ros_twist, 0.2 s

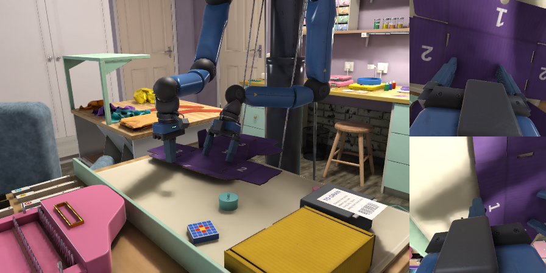R 612 -28 54, 1 0 -100, -100 0 -1, 0. L 453 38 29, 50 0 -87, 0 -100 0, 94. Base. Camera 1289 713 423, -72 -63 -29, -65 76 -3

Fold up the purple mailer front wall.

right_twist: {linear: {x: 0.043, y: 0.001, z: -0.091}, angular: {x: 0.00, y: 0.00, z: 0.00}}
right_gripper: {position: 0.000}
left_twist: {linear: {x: 0.000, y: 0.000, z: 0.000}, angular: {x: 0.00, y: 0.00, z: 0.00}}
left_gripper: {position: 0.094}
cmd_vel: {linear: {x: 0.000, y: 0.000}, angular: {z: 0.00}}
